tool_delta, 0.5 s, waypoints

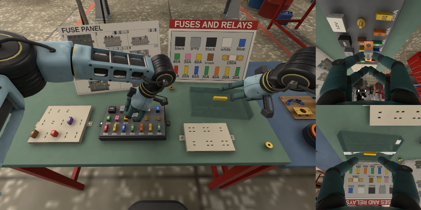R 294 373 345, -1 87 50, -100 0 -2, 41, tips 18 -29 131, 19 29 131, -19 66 131, -19 -66 131. L -103 435 303, -51 86 -3, 6 0 -100, 12, tips 18 14 129, 19 -14 130, -19 -5 127, -19 5 127. Base. Head 0 52. Camera 543, 0 78 62, 100 0 0

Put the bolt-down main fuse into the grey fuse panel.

R500500500500500500500t500499500i500500500m500500500r500500500 L571481490504502504488t500476486i500539472m500528478r500472479 B500500500
